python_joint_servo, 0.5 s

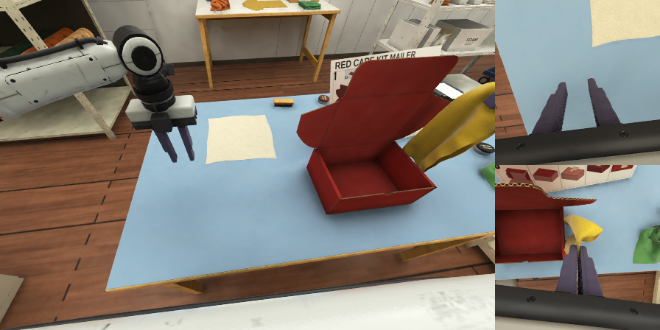R joints 137 76 -111 86 -87 110 -165, 414 -531 289, 10 -8 -99, -14 -99 7, 4. L joints 91 32 -88 92 91 -93 62, 490 138 113, 0 0 -100, 4 -100 0, 36. Torso joints 326. Base. Head -6 52. Camera 145 -7 488, 62 -6 -78, -10 -100 0
right.servo_j([2.396, 1.327, -1.941, 1.502, -1.511, 1.924, -2.874])
right.gripper.move(0.004)
left.servo_j([1.588, 0.556, -1.528, 1.605, 1.587, -1.624, 1.087])
left.gripper.move(0.036)
torso.move(0.326)
base.move(0.000, 0.000, 0.000)
head.move(-0.099, 0.902)

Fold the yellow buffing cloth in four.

right.servo_j([2.396, 1.327, -1.941, 1.502, -1.512, 1.924, -2.872])
right.gripper.move(0.001)
